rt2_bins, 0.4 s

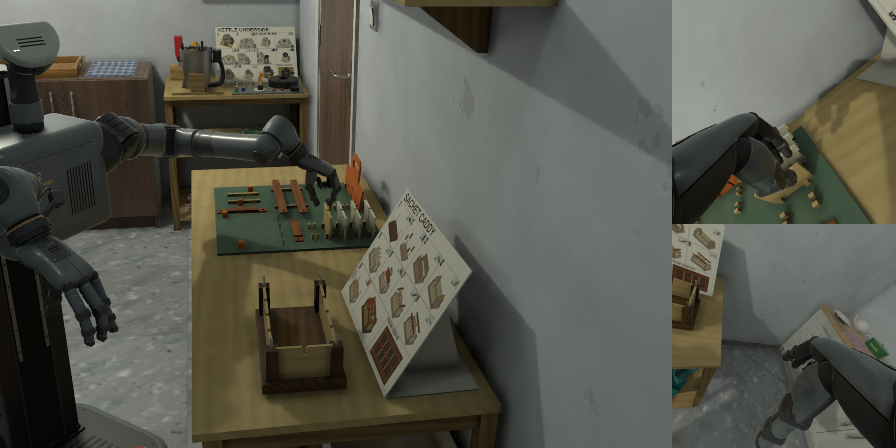R 534 -336 274, 0 0 -100, 100 0 0, 96, tips 17 -13 122, 29 106 123, 6 107 125, -18 107 121. L 426 597 129, 7 3 -100, -79 -61 -7, 17, tips 17 -30 124, 25 -64 125, 6 -63 125, -13 -40 67. Base. Camera 1363 -1011 879, -45 80 -40, 87 49 2

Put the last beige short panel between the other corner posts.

0 128 128 128 128 128 128 0 128 128 128 128 128 128 128 128 128 128 128 128 125 149 113 128 129 131 211 128 128 128 128 128 128 128 128 128 128 128 128 128 128 128
